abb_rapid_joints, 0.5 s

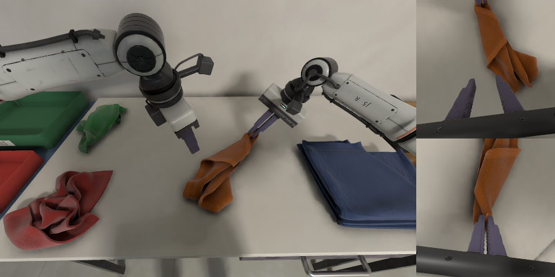R joints 70 39 -63 82 -95 80 72, 577 -161 880, 16 39 -91, 53 74 41, 5. L joints 96 30 -83 109 87 -86 20, 455 50 961, 21 -16 -96, -84 -53 -10, 45. Torso joints 316. Base. Head 0 46. Camera 150 0 1287, 70 0 -72, 0 -100 0
T_ROB_R: MoveAbsJ [69.9,39.4,-63.0,81.9,-95.0,79.6,71.6], vmax, fine, tool0;
T_ROB_R: g_MoveTo 5.3;
T_ROB_L: MoveAbsJ [95.6,30.0,-83.4,108.7,87.3,-86.1,20.4], vmax, fine, tool0;
T_ROB_L: g_MoveTo 44.5;
Set_torso [316.3];
Set_base [0.0,0.0,0.0];
Set_head [0.0,45.9];

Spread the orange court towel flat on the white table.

T_ROB_R: MoveAbsJ [68.2,41.3,-61.8,83.7,-94.3,77.1,70.8], vmax, fine, tool0;
T_ROB_R: g_MoveTo 6.0;
T_ROB_L: MoveAbsJ [96.6,21.2,-86.3,104.2,84.5,-87.1,45.7], vmax, fine, tool0;
T_ROB_L: g_MoveTo 37.7;
